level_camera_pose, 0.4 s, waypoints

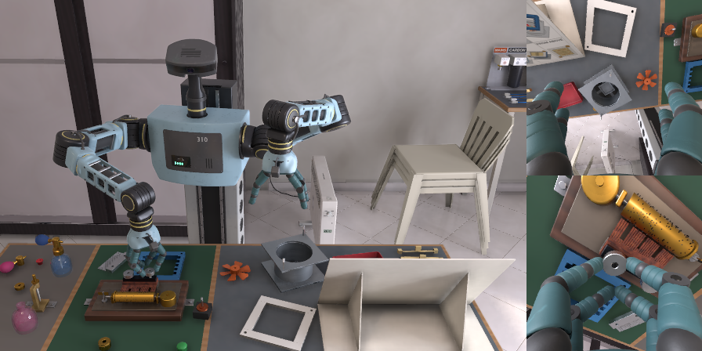R -323 846 1121, 0 100 0, -83 0 -56, 21, tips 19 -18 131, 19 19 131, -19 7 127, -19 -6 127. L 42 611 1093, 0 100 0, -99 0 17, 112, tips 19 66 131, 19 -66 131, -19 -66 131, -19 66 131. Base. Camera 1733, 0 45 89, 100 0 0
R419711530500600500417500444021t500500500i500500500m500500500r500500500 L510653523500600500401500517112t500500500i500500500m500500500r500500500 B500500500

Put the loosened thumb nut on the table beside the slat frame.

R422706532500600500410500457006t500507498i500488496m500502501r500498501
